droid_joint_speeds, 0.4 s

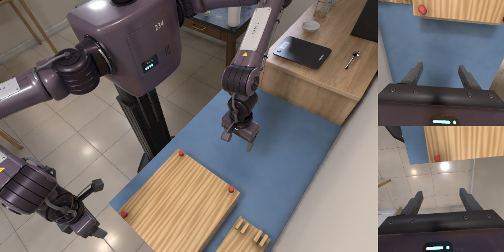R joints 79 109 -86 121 -83 0 13, 278 -473 219, 0 0 -100, 100 1 0, 81. L joints 105 14 -114 99 -68 11 -96, 447 23 206, 1 0 -100, -100 -1 -1, 79. Torso joints 802. Base. Camera 653 -364 901, -45 39 -80, 75 65 -10

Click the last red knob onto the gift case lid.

[0.00, 0.00, 0.00, 0.00, 0.00, 0.00, 0.00, 0.26, 0.11, 0.48, -0.02, 0.58, -0.02, -0.13, 0.06, 0.22, 0.000, 0.000, 0.000, 0.000]
